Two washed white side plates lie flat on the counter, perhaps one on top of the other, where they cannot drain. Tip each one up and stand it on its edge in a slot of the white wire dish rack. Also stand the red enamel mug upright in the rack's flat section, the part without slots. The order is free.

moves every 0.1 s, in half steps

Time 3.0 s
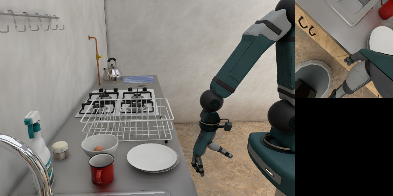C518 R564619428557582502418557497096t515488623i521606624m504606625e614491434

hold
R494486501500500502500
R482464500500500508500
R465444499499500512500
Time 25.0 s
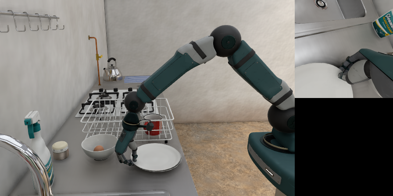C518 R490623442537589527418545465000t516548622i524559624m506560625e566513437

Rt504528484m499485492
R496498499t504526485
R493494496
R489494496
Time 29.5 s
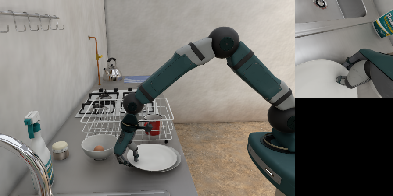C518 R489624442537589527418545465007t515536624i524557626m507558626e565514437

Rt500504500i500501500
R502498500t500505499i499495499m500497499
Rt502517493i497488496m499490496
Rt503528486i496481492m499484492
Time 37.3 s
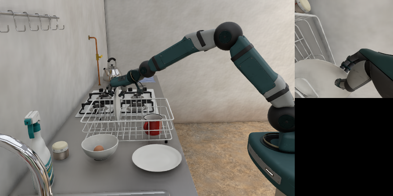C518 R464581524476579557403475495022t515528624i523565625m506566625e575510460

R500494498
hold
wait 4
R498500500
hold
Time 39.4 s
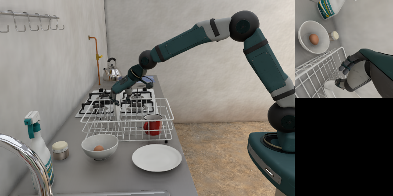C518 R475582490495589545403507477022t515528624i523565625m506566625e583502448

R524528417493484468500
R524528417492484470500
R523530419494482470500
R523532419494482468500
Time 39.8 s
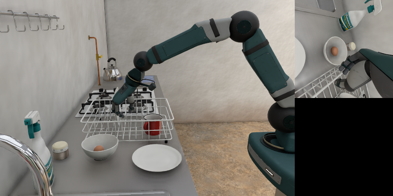C518 R481588473510590542411526464022t515528624i523565625m506566625e581502445

R523534421494482468500
R523534421494482468500
R523534421496482471500
R525536421496480471500
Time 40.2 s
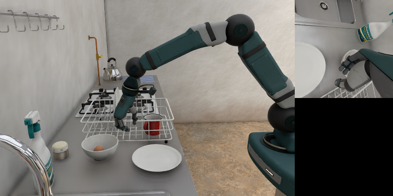C518 R487595457525588541425544451022t515528624i523565625m506566625e576505441

R524538423498480471500
R524544423498480471500
R522548425499480475500
R521548431500484482500
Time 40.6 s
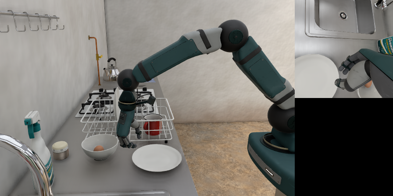C518 R493604441535582545443557441022t515528624i523565625m506566625e570509435

R521544441501486488500
R517534461499490494500
R509522477500494498500
R504512489
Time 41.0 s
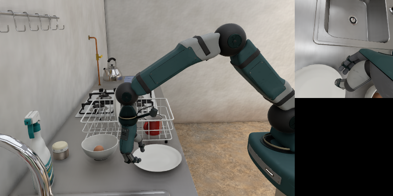C518 R496611432537580548451560437022t515528624i523565625m506566625e567512431

hold
hold
hold
R500514502
R500532502
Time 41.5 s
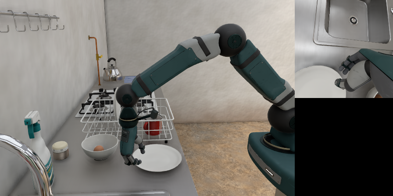C518 R496613431537580548451560437022t515528624i523565625m506566625e567512431

R502544502
R502546502
R503544503
R503536505
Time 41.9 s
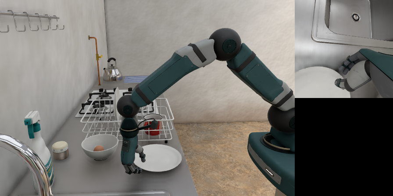C518 R497622432537580548451560437022t515528624i523565625m506566625e563515431

R507524508
R510512512
R513506515
R513506515
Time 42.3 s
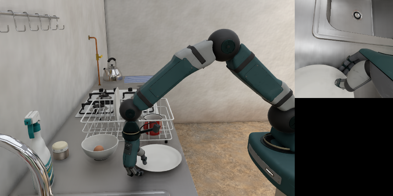C518 R498625434536580548451560437021t515528624i523565625m506564625e563515432

R512504513
R508504510m500503501
Rm500504501
hold
hold
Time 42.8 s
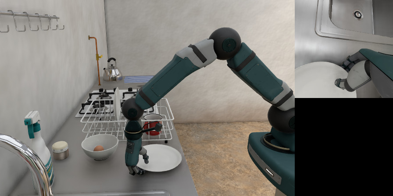C518 R500625435536580548451560437021t515528624i523565625m506564624e564514433

Rt500505500i500496500m500502501
hold
Rt500505500
Rt500504500i500501500
Rt500504500
Rt500504500
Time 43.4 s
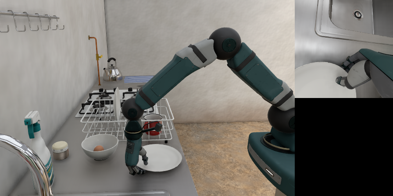C518 R500625435536580548451560437013t515535624i524564625m506563625e564514433

Rt500504500
Rt500504500
Rt500504500
Rt500504500
Rt500504500
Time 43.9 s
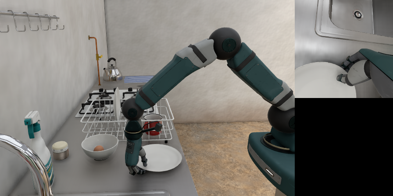C518 R500625435536580548451560437008t515541624i524564625m506563625e564514433

Rt501507497i500496499m500497499
Rt502518492i499489497m500491497
Rt504528485i498484495m499486494
Rt504527484i497484494m499486493
R502502502m499486494
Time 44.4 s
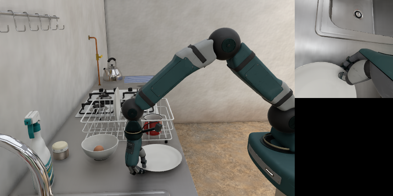C518 R500626436536580548451560437000t516548622i524560625m506560624e564515433

R502496502
R501484504t504525486
R503464505
R507446508500502500500
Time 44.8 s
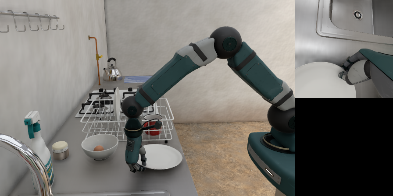C518 R500622436537580548451560437000t516548622i522560625m506560624e565513433

R508430510
R508416512500504500500
R508406512499504504500
R508400510501502506500
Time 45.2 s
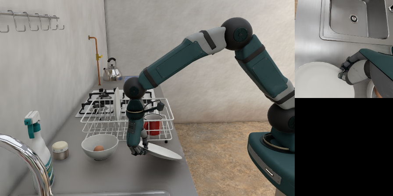C518 R502605439536580547449559438000t516546623i522559624m506558623e574506434

R509394508500500510500t503528484m500489495
R504392509501500515500
R500390510501500516500t503530483i499488496
R499390514501500516500
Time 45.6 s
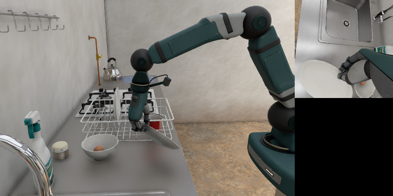C518 R502583440528584547443554438000t516545623i523559624m507558624e587499435

R495394522502502519500
R494396529502504519500
R491402541502506519500
R487408552503508517500
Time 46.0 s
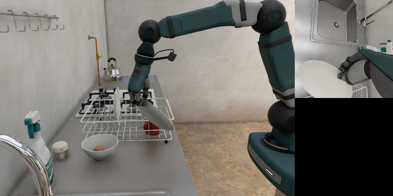C518 R500561446517587547434545440000t516545623i523559624m507559624e596495436

R482420566503510517500
R477438581504512519500
R474456593506514520500
R473472600506516520500
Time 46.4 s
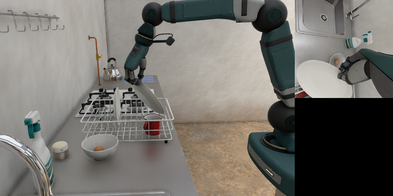C518 R495547460509587548423537447000t516545623i523559624m507559624e598494438

R469488606506516518500
R469504608506516518500
R469514610508516518500
R471520608508514518500
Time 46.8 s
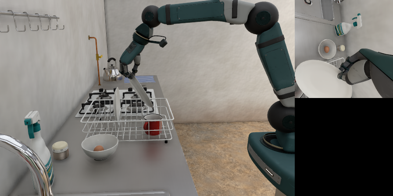C518 R488547482504586551413528459000t516545623i523559624m507558624e594496443

R471522606510512519500
R471526606510512519500
R472526604511512517500
R469526606511512515500
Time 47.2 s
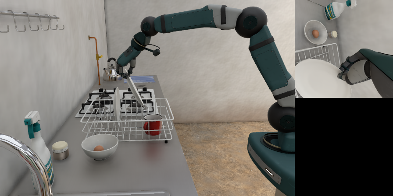C518 R481552503498583556407519469000t516546623i523559624m507558624e588499450

R471524600510510512500
R475520589506510509500
R481516570505508505500
R488510548
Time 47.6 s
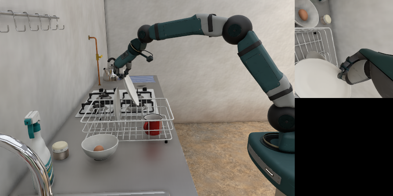C518 R475557521497581559404514476000t516546623i523559624m507558624e581505457

R494504527
R499500512
R503500505502500500500
hold
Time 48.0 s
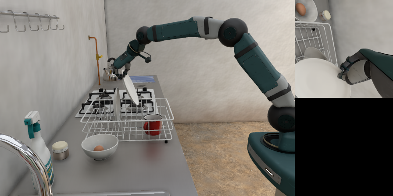C518 R474558524497580560404514477000t516546623i523559624m507558624e579507459

hold
R502496500
R502498500
R505510495504498499500
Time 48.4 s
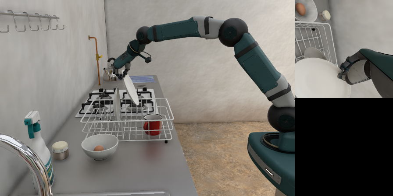C518 R474558524497580560404514477000t516546623i523559624m507558624e579507459

R508524490505494497500
R511532486505492497500
R513536488507494497500
R514534493504496499500
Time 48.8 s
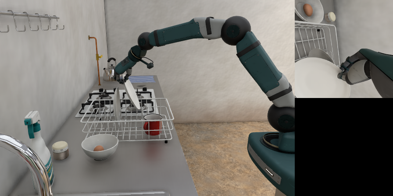C518 R475564522495578562405516473000t516546623i523559624m507558624e581505457

R515530497504500501500t502529482
R518526500503502505500
R524522503504506511500
R532516503505508517500
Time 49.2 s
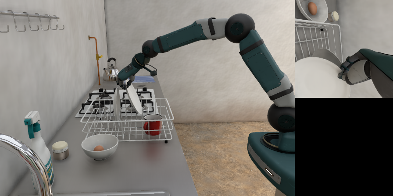C518 R479570521493577564404512474000t517546623i523559625m507558624e584503456

R540512502506510522500
R547516502506510520500
R546520504506508520500
R546524504505508515500
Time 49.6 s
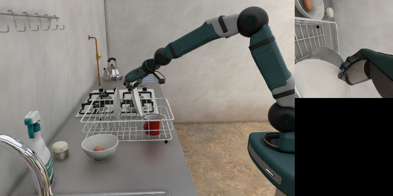C518 R487572521484572568402497481000t516546623i523559624m507558624e593498452

R546524504503508513500
R540526504504508511500
R530526504504506509500
R522526503503504507500
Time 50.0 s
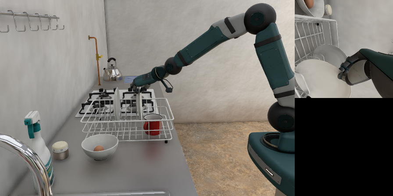C518 R494577520480569570402488485000t516545623i523559624m507559624e597496450

R516522503501504504500
R511516504502502502500
R509512506502502502500
hold
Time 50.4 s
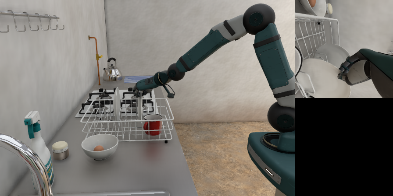C518 R496581520479567571402484486000t516545623i523559624m507559624e596497451

Rt502530483i499489496m498488494
hold
hold
hold
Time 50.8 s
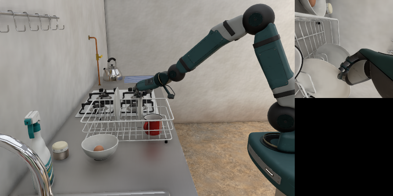C518 R496581520479568571402484486000t516545623i524559624m505558624e596497451

hold
R507498506
R509498508
hold
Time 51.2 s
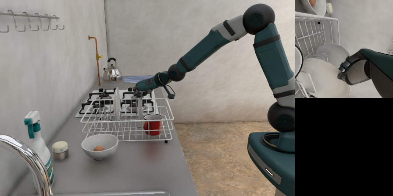C518 R496581521479567571402484486000t516545623i524558624m505558624e596497451

hold
hold
Rt501518492i499495498m500494497
R505500505t500502500i500499500m500499500
Rt500498500i500502500m500502500
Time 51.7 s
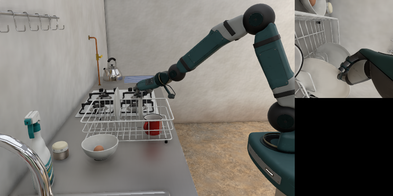C518 R497581521479567571402484487000t516543624i524559624m505558624e596497451

Rt500496499i500504500m500504500
Rt499488500i500508501m500509501
Rt499485500i500510501m501508501
Rt499489501m501503501
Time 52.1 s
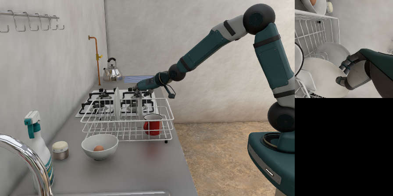C518 R497581521480567571402484487021t515532624i524568625m505566625e596497451

Ri500505501
R500498500i499500500
R500496498i500496500
R501496496i500495500
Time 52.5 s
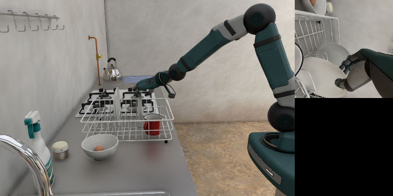C518 R497581521480567571402484487023t515529624i524568625m506565625e597497451

R500498498i500496500
hold
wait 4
R498500498
R497502497
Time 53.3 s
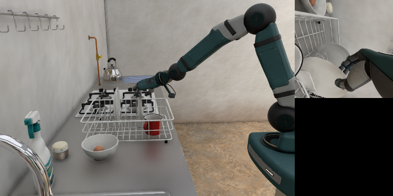C518 R497581521479567571402484486022t515529624i524566625m506565625e597496451

hold
R500500500
hold
hold
R502486490500498500500t500487500i500512500m500513500
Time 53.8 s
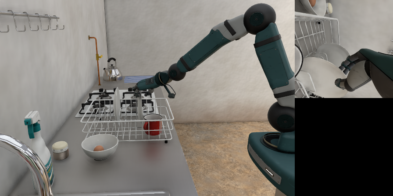C518 R497581521479567571402484486022t515529624i524566625m506565625e597496451

R504470480t500475500i500524500m500523501
R513448470500496500500t500465500i500534500m500532501
R518434461500496500500t501472499i500527499m500531500
R528420455500496500500t500481498
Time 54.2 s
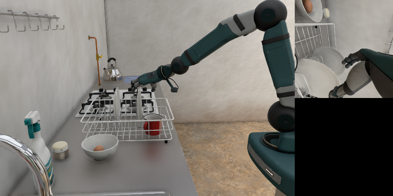C518 R499571515477567570403484484086t515496625i524598626m506596626e604493445

R539416453500496500500i500508498
R542422458i500504499
R540434464498498500500
R530454476
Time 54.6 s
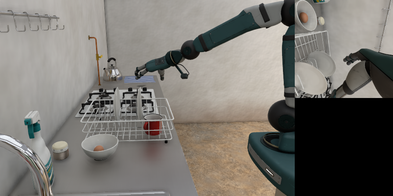C518 R507555506476567570403484482096t515488623i524606624m506606625e620491436

R519470486
R508486493
hold
hold
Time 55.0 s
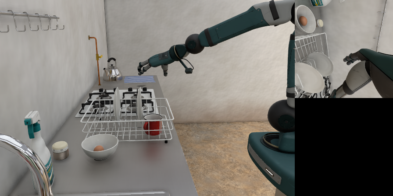C518 R510551503476568569403484481096t515488623i524606624m506606625e624491434

hold
hold
hold
hold
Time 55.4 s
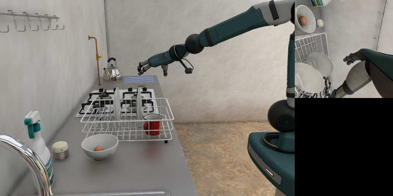C518 R510551504476568569403484481096t515488623i524606624m506606625e624491434

hold
hold
hold
hold
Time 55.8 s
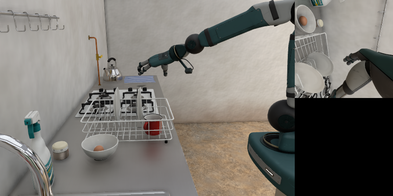C518 R510551504476568569403484481096t515488623i524606624m506606625e624491434

done
